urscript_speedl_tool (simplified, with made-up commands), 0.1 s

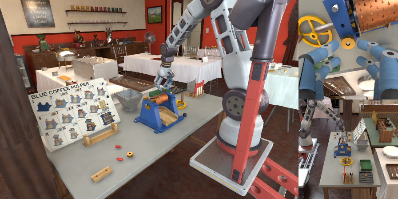R 77 360 1083, -12 97 23, -88 0 -47, 33, tips 19 -24 146, 18 24 146, -18 24 147, -18 -24 146. Base. Camera 550, -1 38 92, 100 3 0

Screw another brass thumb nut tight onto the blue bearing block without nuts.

speedl(in_tool([0.012, 0.015, 0.009, -0.38, 0.01, -1.50]), a=5)
rq_move(189)
set_thumb([0.000, 0.000, 0.000])
set_index([0.000, 0.000, 0.000])
set_middle([0.000, 0.000, 0.000])
set_ring([0.000, 0.000, 0.000])
set_base([0.000, 0.000, 0.00])
